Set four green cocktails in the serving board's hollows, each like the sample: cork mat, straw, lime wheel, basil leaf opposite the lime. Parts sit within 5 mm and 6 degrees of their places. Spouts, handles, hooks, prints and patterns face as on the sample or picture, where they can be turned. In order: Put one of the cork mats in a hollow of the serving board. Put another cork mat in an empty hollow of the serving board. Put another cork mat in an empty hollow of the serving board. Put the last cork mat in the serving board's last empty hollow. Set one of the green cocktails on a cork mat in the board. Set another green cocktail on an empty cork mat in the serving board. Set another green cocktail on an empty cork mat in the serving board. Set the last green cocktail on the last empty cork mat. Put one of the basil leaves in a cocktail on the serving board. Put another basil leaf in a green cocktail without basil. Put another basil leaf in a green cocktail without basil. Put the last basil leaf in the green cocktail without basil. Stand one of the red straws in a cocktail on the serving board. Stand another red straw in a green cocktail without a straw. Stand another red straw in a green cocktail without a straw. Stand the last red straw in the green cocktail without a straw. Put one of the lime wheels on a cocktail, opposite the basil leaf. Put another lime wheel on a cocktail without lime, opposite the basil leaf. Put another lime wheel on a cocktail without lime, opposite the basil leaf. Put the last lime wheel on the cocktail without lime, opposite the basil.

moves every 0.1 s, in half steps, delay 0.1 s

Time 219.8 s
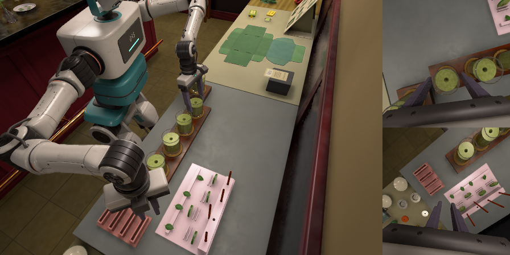C550 R468643297500600500595500533028e399597319 L501668428514598490445500416091e504583506

R514510517500524500500 L499402502e484446510
R518514523502534501500 L499400506
R521514527500538500500 L499410526
R523514528500538500500 L500428548
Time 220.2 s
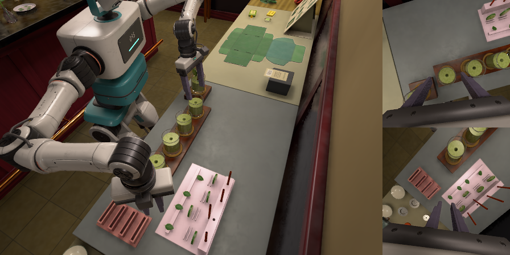C550 R470645299500600500598500519028e400597319 L501650428515598490445500416091e501573509

R521512527500538500500 L500450574
R521514527500538500500 L498466593
R521514527501538498500 L498476602
R521514527501538498500 L498484607e474500602
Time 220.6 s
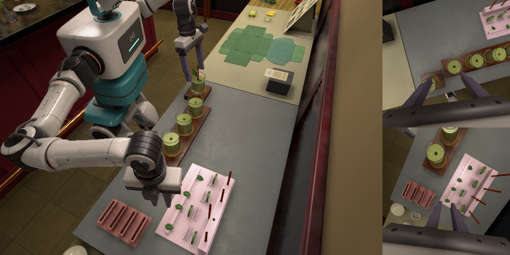C550 R475649306499600500599501486028e403597319 L500635443515598490445499416091e499569525

R521514527500538500500 L498492607
R522514525500538500500 L500498607
R522514525500540500500 L501504606
R521514527500540500500 L499506596
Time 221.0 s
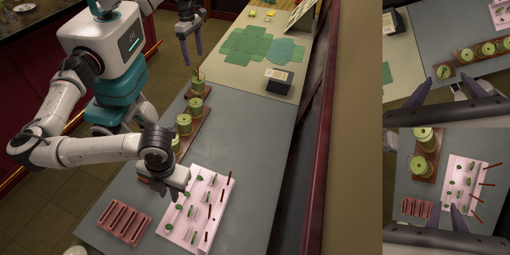C550 R480652312500600500591500458028e406597319 L500633466515598490445499416091e492572548

R521514527500538500500 L498506572
R521516527501538498500 L499504546
R520518524501538498500e514496502 L500504524
R520518524500538500500e514496502
